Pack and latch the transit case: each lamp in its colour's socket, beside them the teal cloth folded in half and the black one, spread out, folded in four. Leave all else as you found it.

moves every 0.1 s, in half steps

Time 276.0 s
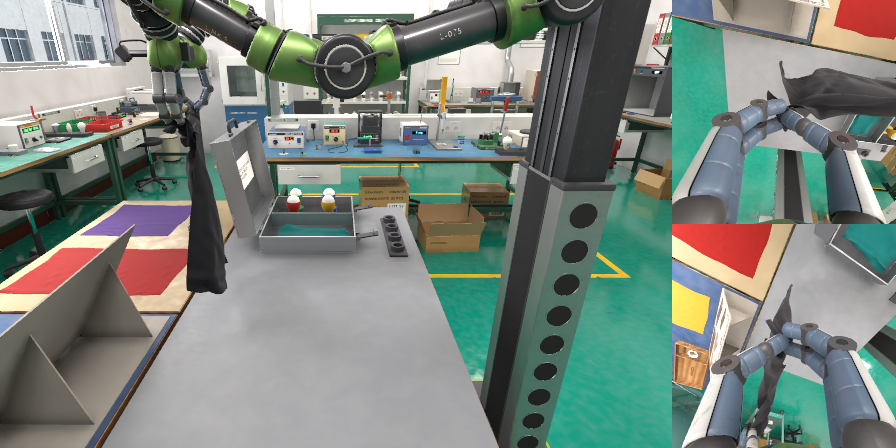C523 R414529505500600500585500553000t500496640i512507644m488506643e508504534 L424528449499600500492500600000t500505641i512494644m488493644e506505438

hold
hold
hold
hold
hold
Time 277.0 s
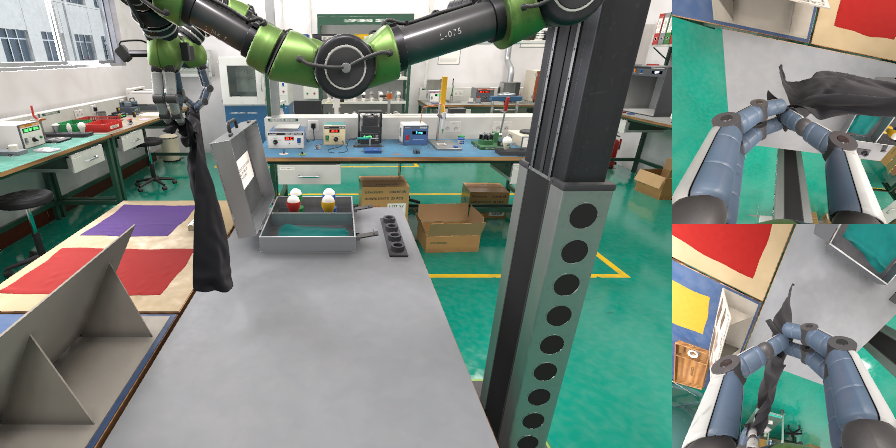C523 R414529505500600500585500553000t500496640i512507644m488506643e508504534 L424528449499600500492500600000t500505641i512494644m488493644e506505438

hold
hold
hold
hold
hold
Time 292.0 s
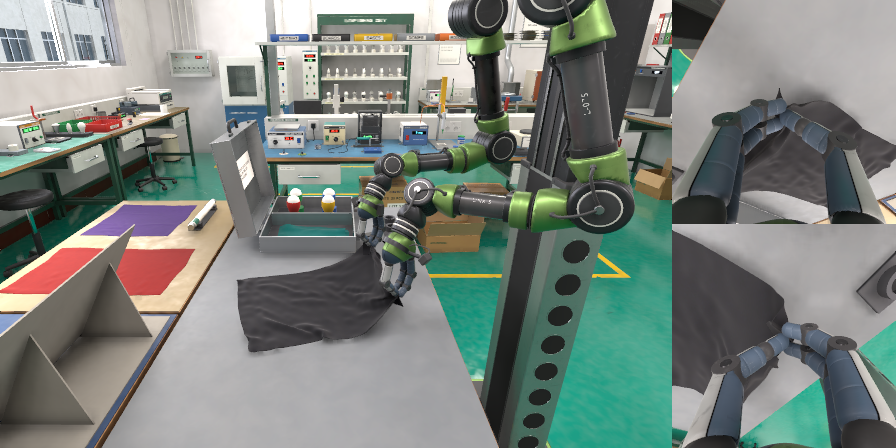C523 R528635529500600500573500568000t500497640i512507644m488506643e623565562 L539635461499600499423499436000t500504641i512494644m488493645e624563426

R583588516500494500500 L584588508
R573576517500494500500 L575576505
R563564519 L566564500500498498500
R544542515500496500500 L544542499
L524522499
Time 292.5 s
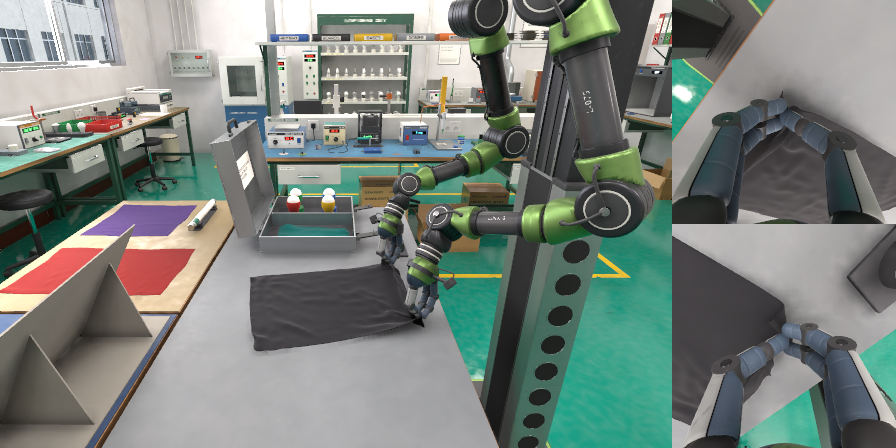C523 R542650533501600500571500571000t500497640i512507644m488506643e632561564 L553650462499600499424499435000t500504641i512494644m488493645e623561417

hold
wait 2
R500500500
hold
R498500500
R496502499 L498500500
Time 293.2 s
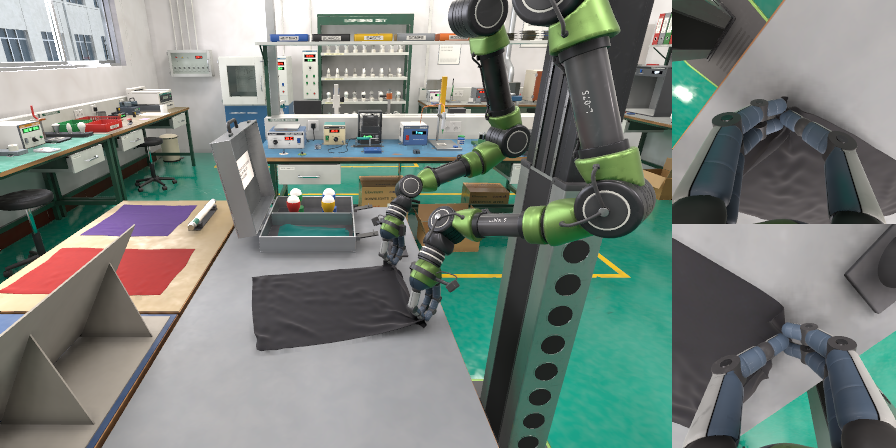C523 R543651533501600500570500571000t500497640i512506644m488506643e632561564 L555651462500600499424500435000t500504641i512494644m488493645e623561416

hold
hold
hold
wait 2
R502508504 L504506500
R505514505t500516491 L508512499t500482490
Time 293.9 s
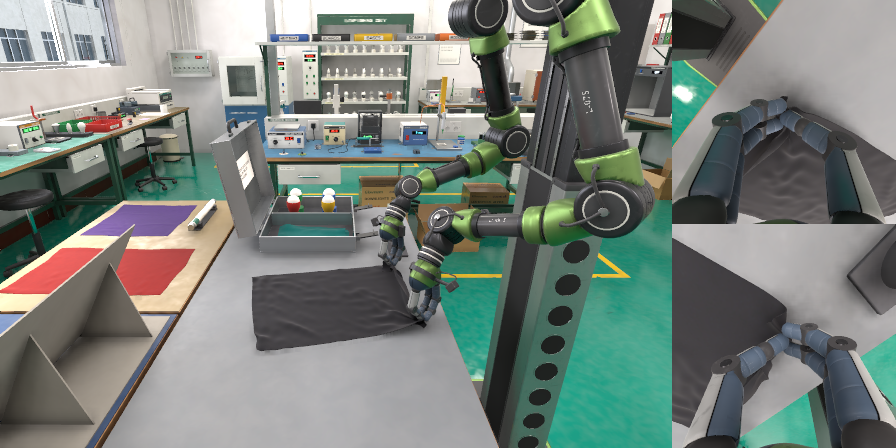C523 R543652533501600500570500571000t500497640i512506644m488506643e632562564 L554651462500600499424500435000t500504641i512494644m488493645e622561417

R507514505t500509495i500491495m500492496 L508512499t500490495i500509496m500510495
R504508503t500494502i500503500m500505501 Lt500504501i500496500m500497499
Rt500484505i500512502m500513503 Lt500515504i500487502m500488502
Rt500482505i500514502m500515503 Lt500518504i500486502m500487502
Rt500484504i500512502 Lt500515504i500488502m500488502
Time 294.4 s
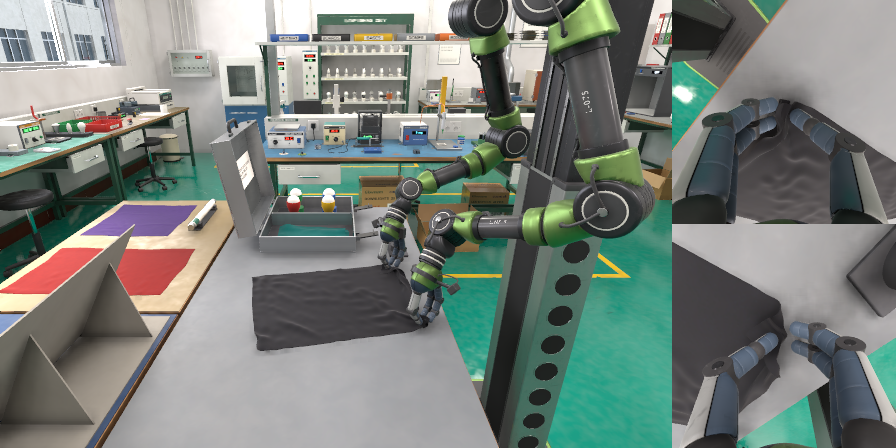C523 R543653534501600500570500571018t500482645i512517646m488517646e632562563 L555653461500600499424499435018t500518645i512483646m488483646e622561416

Rt500494501i500506501m500505501 L500500500t500506502i500495501m500495501
hold
R502500502t500499500i500502500m500502500 L502500500t500502500i500498500m500498500
R514500514t500499500i500501500 L518500496
R528498529t500497500i500503500m500504500 L534494494t500503500i500496500m500497500
R537488538m500503500 L539472493t500503500i500496500m500497500
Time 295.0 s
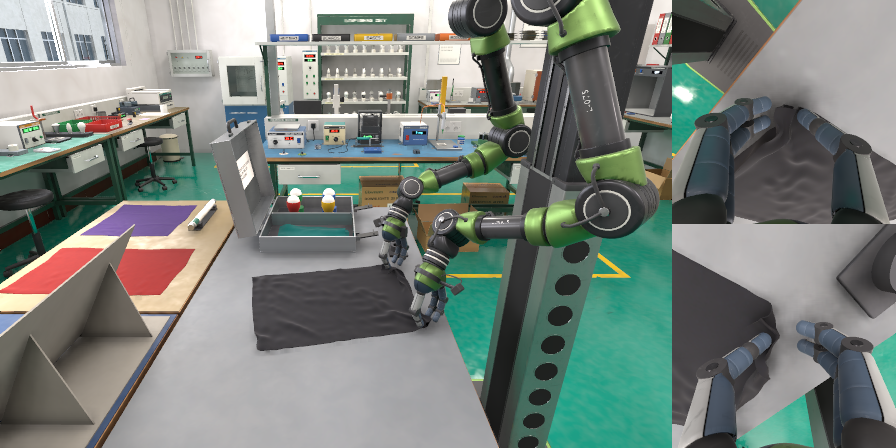C523 R546653536501600500570500571029t500476645i512522646m488523647e634561562 L558652461500600499424499435030t500524646i512477646m488477647e622560414

R539470538t500496500i500504500m500504500 L534444496t500504500i500496500m500496500
R529440527i500504500m500503500 L516416496t500505500i500496500m500495500
R514416516500498500500t500496500i500504500m500504500 L498404498500494500500t500503500
R490410503500482500500t500496500i500504500m500504500 L480420498500468500500t500504500i500496500m500496500
R471420495500464500500t500496500i500504500m500504500 L466444500500438500500t500503500i500496500m500497500
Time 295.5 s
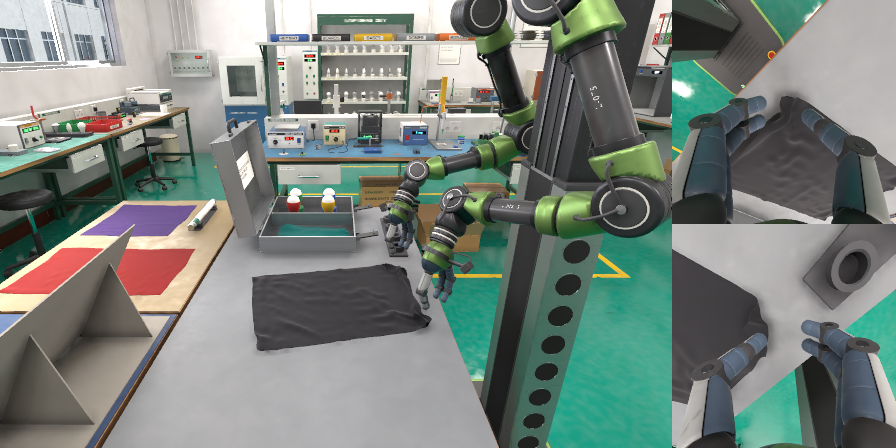C523 R549640540500600500567500574040t500471645i512528646m488528647e642557557 L560637460500600499429499429041t500530646i512472647m488472647e625557408

R456446489500436500500t500496500i500504500m500504500 L456470499500414500500t500504500i500496500m500496500
R446468486500416500500t500496500i500504500m500504500 L446486501500400500500i500496500
R437488481500400500500t500496500i500504500m500504500 L441496499500396500500t500504500i500496500m500496500
R431498480498394500500t500496500i500504500m500504500 L437502498500394502500
R429502476498392500500 L437502496507398505500t500504500i500496500m500496500
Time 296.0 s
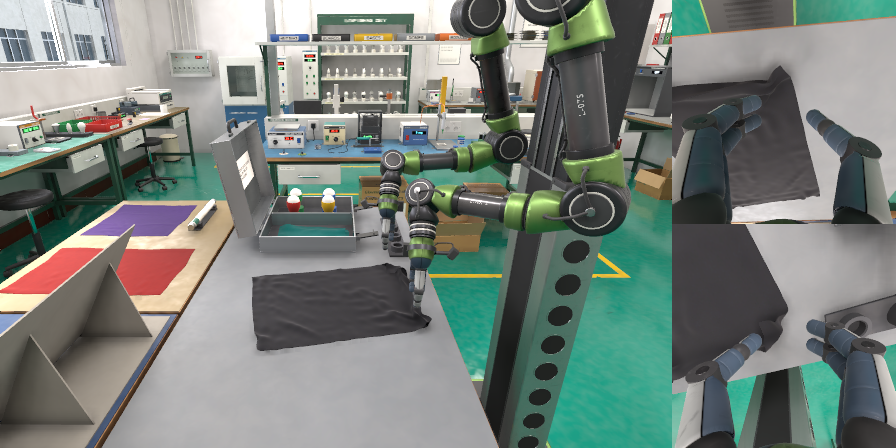C523 R538635537500600500512500599050t500466645i512533646m488533647e628564556 L549635460499600500491500400050t500534646i512467647m488467647e620564425

R427504477498392498500t500496500i500504500m500504500 L437504496511404511500t500503500m500496500
R427504477500392498500 L439504493518406518500t500504500i500496500m500496500
R429504476500394500500t500496500i500504500m500504500 L439504493521408522500i500496500m500496500
R430502474501396506500t500497500i500504500m500504500 L441504495523404525500t500504500i500496500m500496500
R430502474502400514500t500496500i500504500m500504500 L443504495523402523500t500504500i500496500m500496500
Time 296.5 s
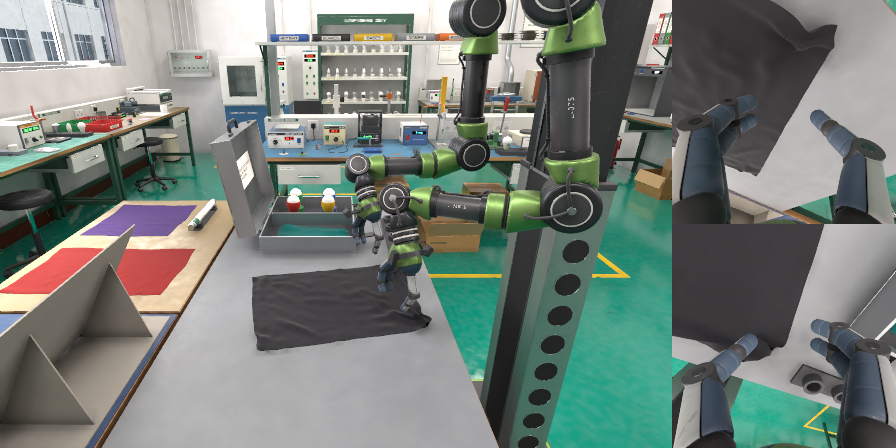C523 R523636532498600500442499581060t500461645i512538646m488538647e601569556 L535636459483598508554516417060t500539646i512462647m488462647e615567436

R433502476505404526500i500504500m500504500 L451504496520412518500t500504500
R433504476506406534500t500496500i500504500m500504500 L459502497518424512500m500498500
R435504476509402537500i500504500m500504500 L468502498515436508500i500498500
R435504478510400535500t500496500i500504500m500504500 L469500498515440508500t500502500i500497500m500497500
R445504481512408529500t500496500 L470500500515442504500
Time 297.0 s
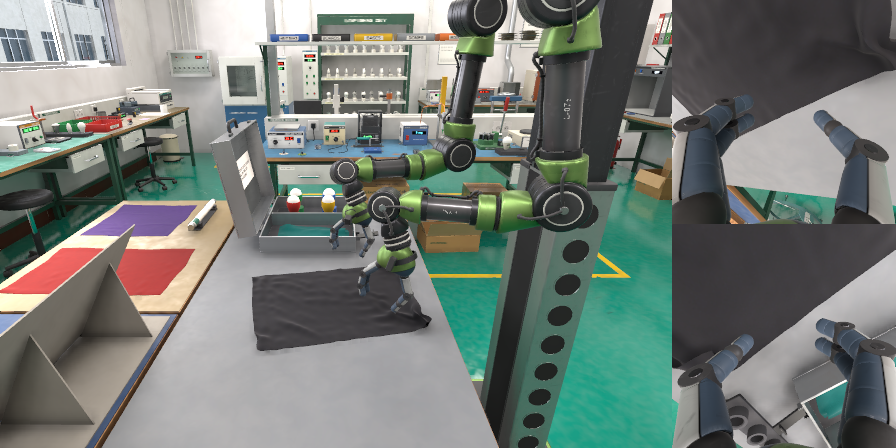C523 R509637528477597496406478526070t500456645i512543646m488543647e589569554 L527636459471595508585530457067t500543646i512458647m488459647e612568440

R454502484511422521500t500497500i500502500m500502500 L470502500514440502500
R462502487512432515500 L470502500514440500500
R466500488511440511500m500501500 L470502500514440500500t500503500i500497500m500497500
R479500492509458507500 L472502499512440497500
L470500500511440495500i500498500m500498500
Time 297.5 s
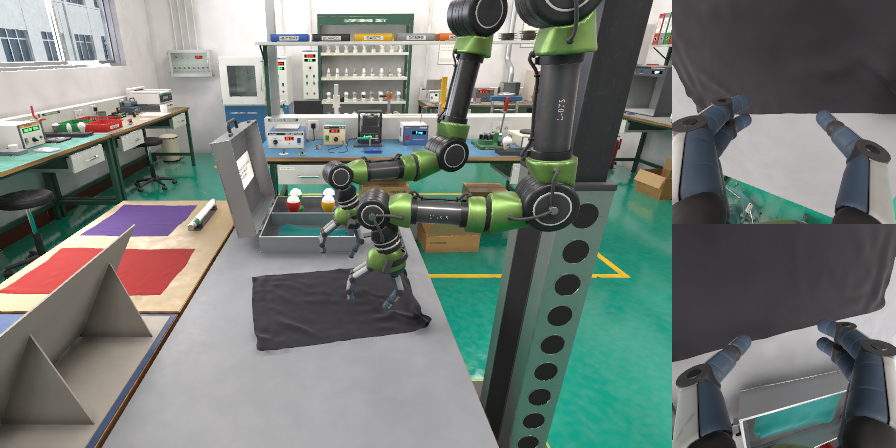C523 R501637525470595491406469483073t500454645i512544646m488545647e583569552 L520637458468595503595532498073t500546646i512455647m488455647e607569443

L470500500511442493500
L472500499511444493500
L480500498509460495500
hold
hold
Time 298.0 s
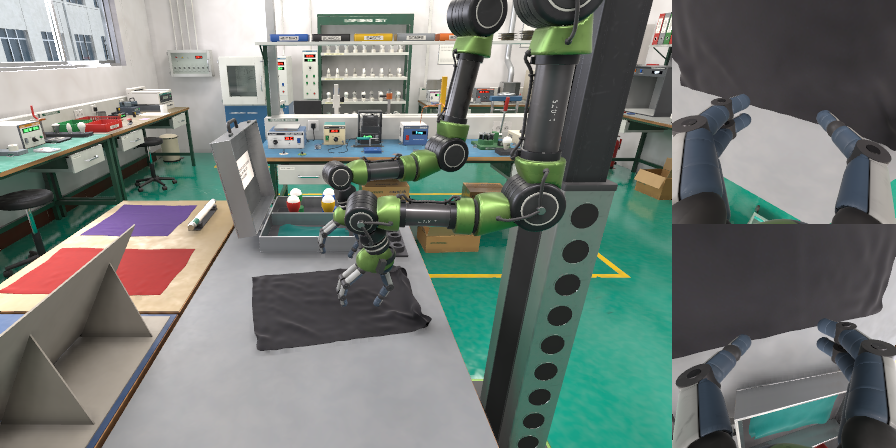C523 R501637525470595491407469482073t500454645i512544646m488545647e583569551 L516637458472596500592527528074t500546646i512455647m488455647e601569444

hold
hold
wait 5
R504508503500502498500t500499500i500502500m500501500 L500508498500504496500t500501500i500499500m500499500
R506518503501504494500 L497518494499506494500
R509536505502504486500 L495538493497510488500
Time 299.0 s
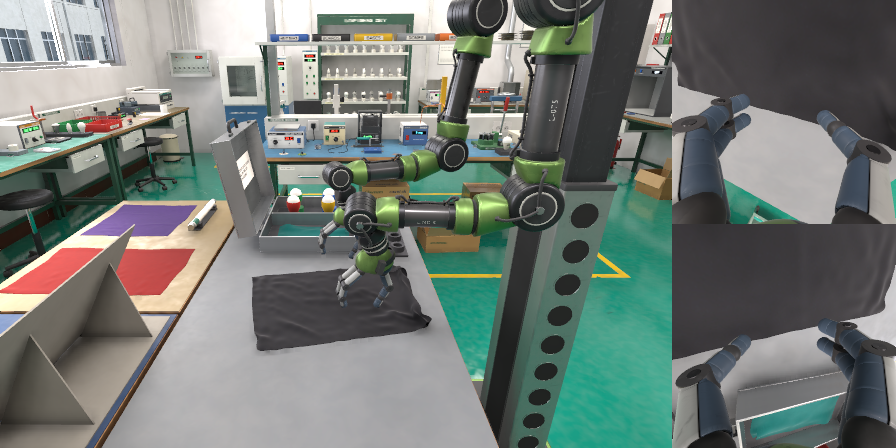C523 R501639525471595492406470482075t500453645i512545646m488545647e583569551 L516638458473596501593526527075t500547646i512455647m488455647e599569444

R506552503505504477500m500501500 L495554493496512482500
R502568502510502465500 L495570495497512474500
R498578500513500456500 L496578497498510468500
R498568500511498460500 L496568498498508466500
R500550500507498473500 L496550500498506468500
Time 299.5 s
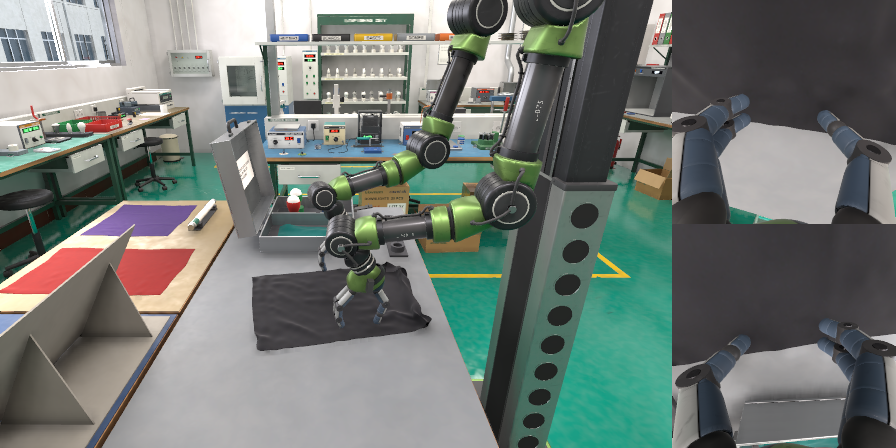C523 R502652525493600498402493482076t500453645i512546646m488546647e566564546 L515652456490600500598509520075t500547646i512455647m488455647e585569446

R504526500504498485500 L500528500499504478500
hold
R506504501
hold
hold
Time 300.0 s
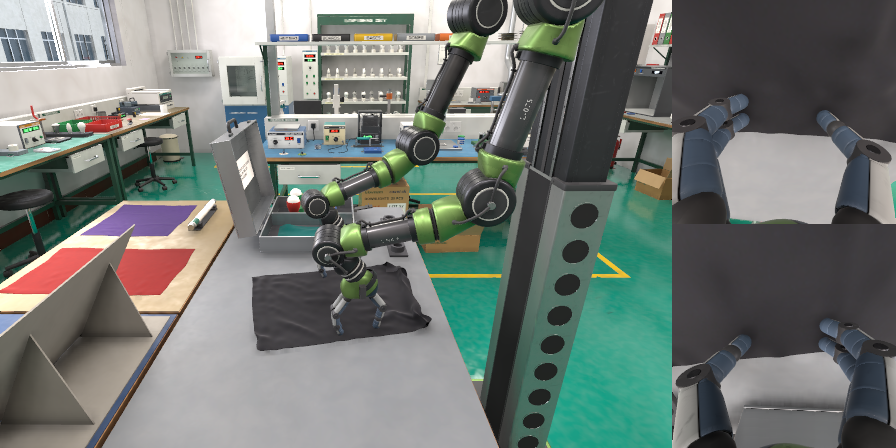C523 R502655526499600500402500482076t500454645i512547646m488547646e560562545 L514655456500600500598500518076t500546646i512453646m488453646e577568446

Rt500498500
Rt500503500i500498500m500498500 Lt500497499i500503500m500503500
Rt500508499i500494500m500494500 L504504501t500491499i500507500m500507500
Rt500517499i500487500m500487500 Lt500481497i500515499m500515499
Rt500527495i500479498m500479498 Lt500471494i500524497m500524497
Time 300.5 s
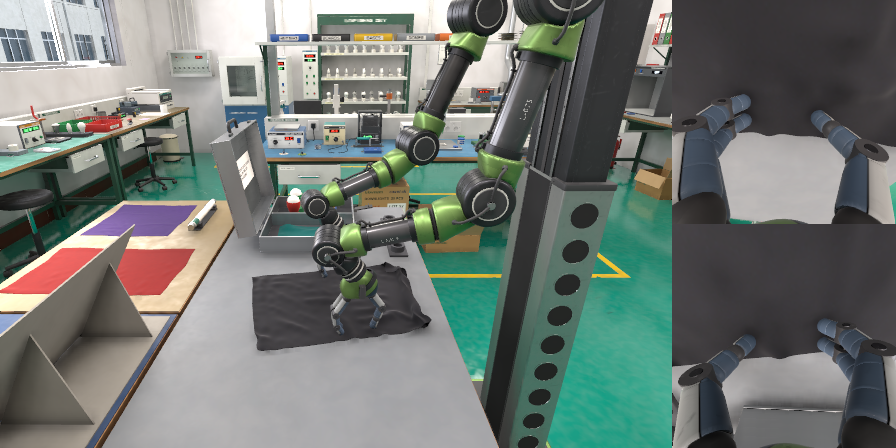C523 R502655525499600500402499482063t500463645i512542646m488543646e560562545 L514655457499600500598501518059t500535644i512459646m488459646e577568446

R504502501t500530492i500474496m500473496 L506502499t500472493i500527496m500527496
R506502501t500521494i500478496m500477496 L506502499500502498500t500482496m500521497
R506500501500498498500t500509498i500488498m500486498 Lt500494499i500510499m500510499
Rt500492504i500503502m500501502 Lt500509504i500496502m500496502
Rt500481506i500512503m500511503 Lt500519506i500488503m500488503
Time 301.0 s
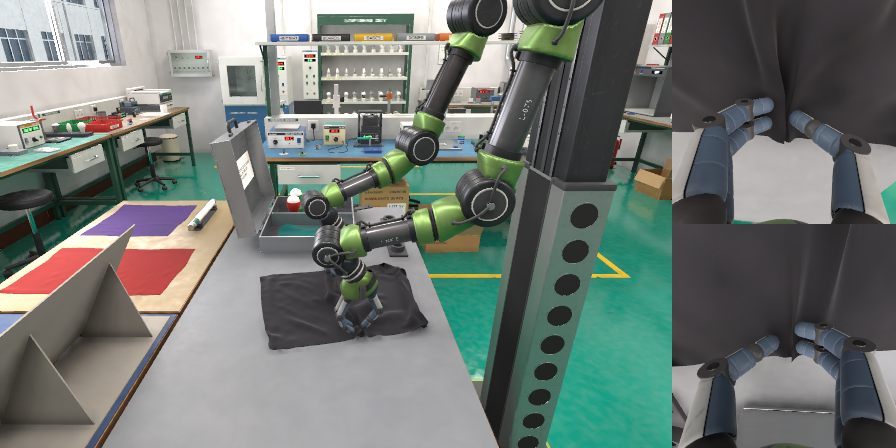C523 R502655526500600500402500481021t500483641i512521644m488521644e560562545 L515655456500600500599500517022t500518641i512479644m488479644e577568446

Rt500479506i500514503m500514503 Lt500520505i500486503m500486503
Rt500488503i500509502m500511502 Lt500511503i500489503m500489503
R500500500500498500500i500507502m500508502 L500500500500502500500t500506501i500492502m500491502
Rt500500501i500502501m500502501 L500502500t500500501i500497502m500497502
Rt500505499i500497500m500497500 Lt500496499i500502500m500501500
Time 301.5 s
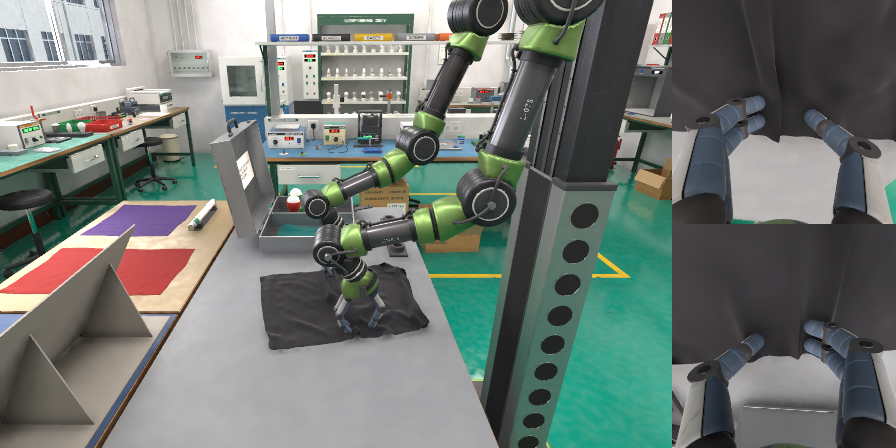C523 R502655526500600500402500480044t500469645i512530646m488530646e559562544 L515655456500600500599500516043t500532645i512471646m488472646e577568446

Rt500514496i500490498m500490498 Lt500488498i500508499m500508499
Rt500523492i500482495m500482495 Lt500479493i500515496m500515496
R502502500500498500500t500527489i500478493m500477493 L502502502500502500500t500473490i500522494m500521494
Rt500519493i500482495m500482495 Lm500518495
Rt500510498i500489498m500489498 Lt500488496i500512497m500512497
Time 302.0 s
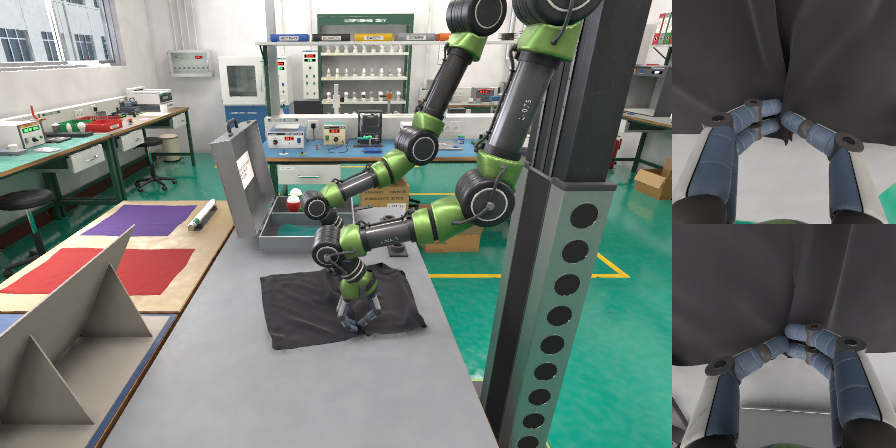C523 R502655525500600500402500479000t500497635i512508640m488508640e559562544 L515655457500600500599500515000t500505637i512491641m488490641e577568446

Rt500500504i500497502m500497502 Lt500499502i500504500m500505500
Rt500496505i500501503m500501503 Lt500504505i500500502m500501502
Rt500494505i500503503m500502503 L502500500500502500500t500505505i500499502m500499502
R502500500500498500500i500503502m500503502
Rt500493503i500505502m500505502 Lt500503503i500499502
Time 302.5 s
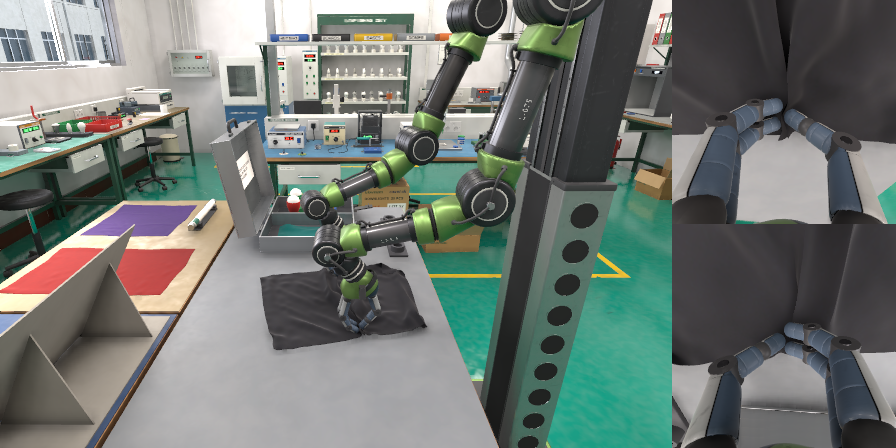C523 R502655525500600500402500479000t500492642i512509644m488508643e559562544 L515655457500600500599500514002t500509642i512490644m488490644e577568446

Rt500493504i500505503m500506503 Lt500499500i500501500m500501500
Rt500493503m500507503 Li500502500
Rt500500502i500499502m500501503 L502500500t500491496i500508497m500507498
R502502502500498500500t500502501i500498501 L502500500500502500500t500483491i500514494m500514495
Ri500497501m500499502 Lt500480489i500516493m500517493
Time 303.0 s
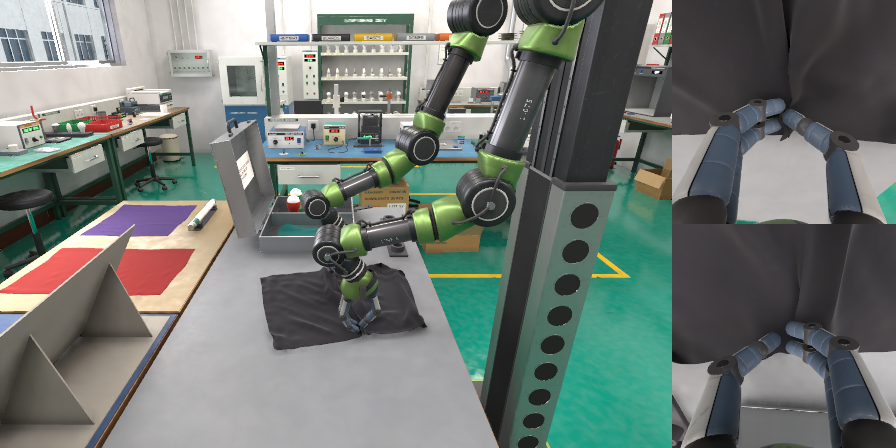C523 R502655525500600500402500478005t500488645i512511646m488509645e560562544 L515655456500600500599500514000t500507642i512493644m488492644e577568446

Rt500504500i500496500m500498501 Li500516493m500517493
R502504502t500505500i500495500m500497501
Ri500495500m500497501 Lt500481489
Rt500504500i500495500m500497501 Lm500517492
Rt500505500i500494499m500496500
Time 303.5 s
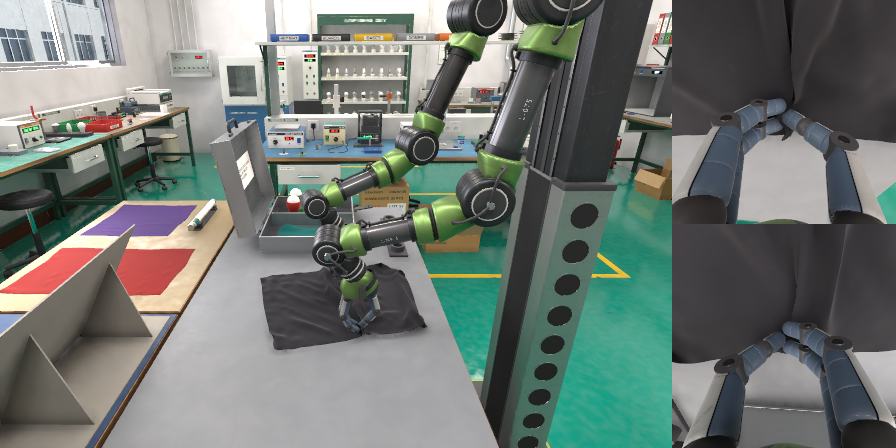C523 R501654525499600500403499477000t500493645i512507647m488505646e559562544 L515655456500600500599500513000t500507642i512494644m488493644e577568446

Rt500505500i500493499m500496500
Rt500505500m500500501
Rt500511495i500492496m500492497
Rt500515491i500488494m500488494
R504500501t500503496i500499498m500498498
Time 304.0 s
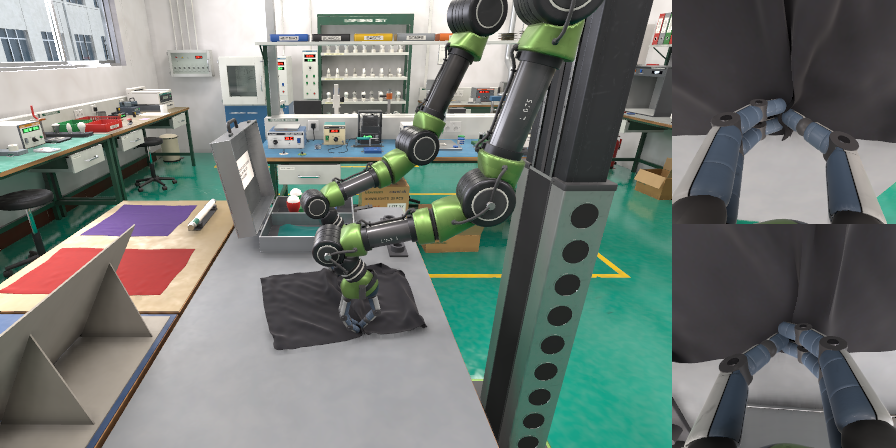C523 R502655525500600500403500477000t500497645i512503646m488504646e560562544 L515655456500600500599500513000t500507642i512494644m488493644e577568446

R504492501t500481501i500520501m500517501
R506486501t500468501i500535500m500532501
R504482501t500471502i500532501m500531501
R502480500t500477500i500525500m500524500
R500482500i500517499
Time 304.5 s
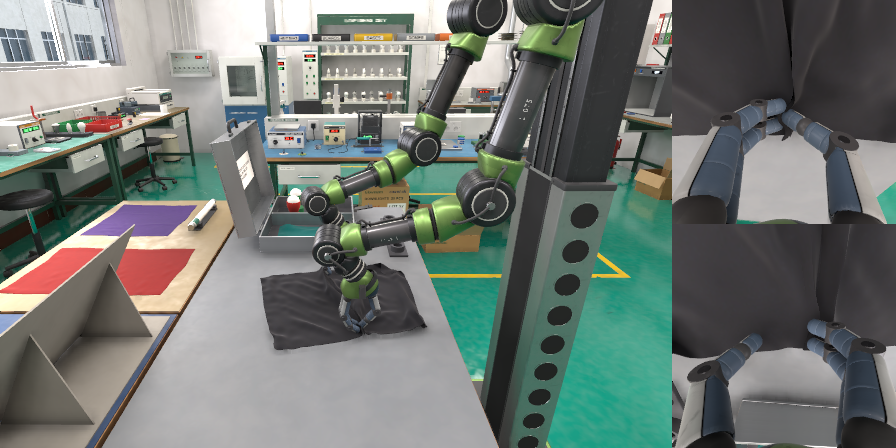C523 R502652525500600500403500477055t500464646i512536647m488536647e561563545 L515655457500600500599500513000t500507642i512494644m488493644e578568446

Ri500509499
R500492502i500502500m500502500
R502496502i500498500
hold
Ri500498500
hold
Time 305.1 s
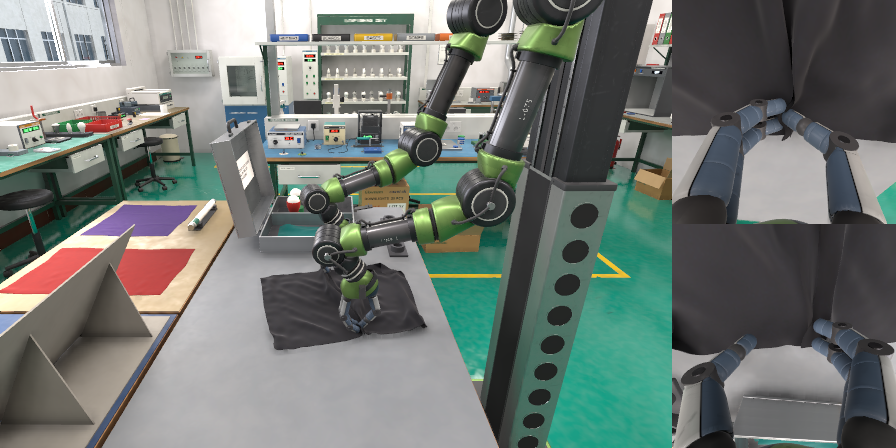C523 R502651526500600500403500477062t500460646i512540646m488539647e562563545 L515655456500600500599500513000t500507642i512494644m488493644e578568446

hold
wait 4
R510502499499502504500t500505500i500495500m500495500
R516504500497504506500
R524506499497506508500t500505500i500495500m500495500
R524506499497506508500i500498500
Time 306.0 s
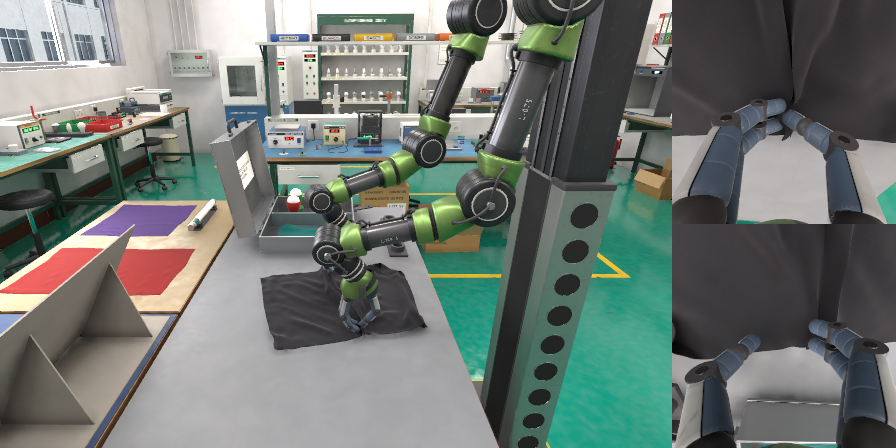C523 R504651526497600499402497480053t500465646i512535647m488535647e565564546 L515655457500600500599500513000t500507642i512494644m488493644e578568446

R526508499497506510500t500509498i500493499m500493499
R524508499497506508500t500503500i500498500m500498500
Rt500499500
R510504499m500502500
R502510498501500494500
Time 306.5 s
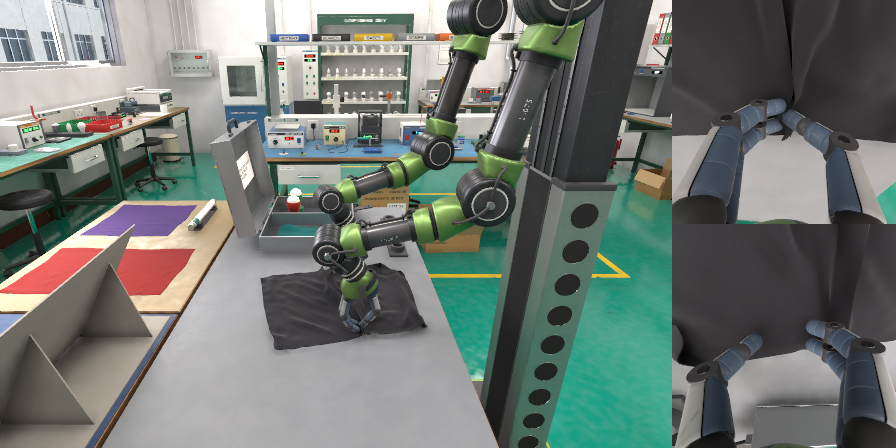C523 R508653525493600498402493483049t500466645i512532646m488532647e572566548 L515655457500600500599500513000t500507642i512494644m488493644e578568446

R502520498504498485500
R500518500504498485500
R500510500
hold
hold
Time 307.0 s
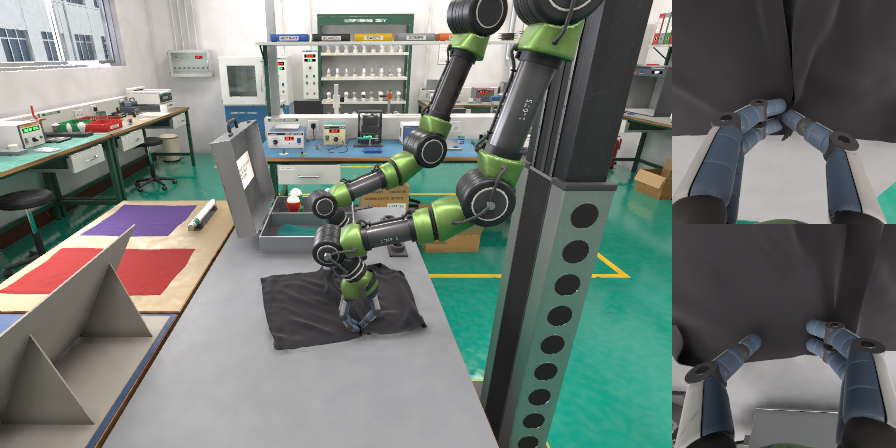C523 R507655525500600500402500482050t500466645i512532646m488532646e566564546 L515655456500600500599500513000t500507642i512494644m488493644e577568446

hold
R517504504i500501500
R531502506m500501501
R547502508
R558504511
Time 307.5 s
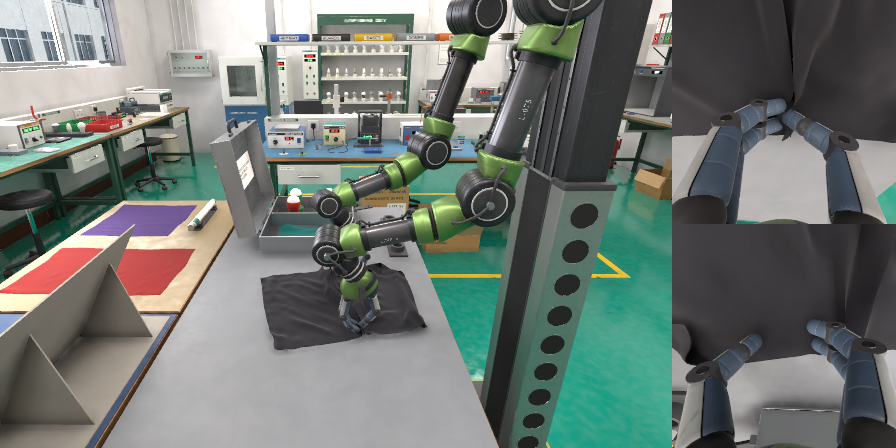C523 R511655526499600500402499482053t500466645i512533646m488539647e569565547 L515655456500600500599500513000t500507642i512494644m488493644e578568446

R560504511t500501500m500499500
R556504511t500505499i500497500m500494499
R550504510t500509498i500493499m500490499
R543500509498500500500t500510498i500492499m500487499
R531480506494502517500t500504499i500496499m500490499
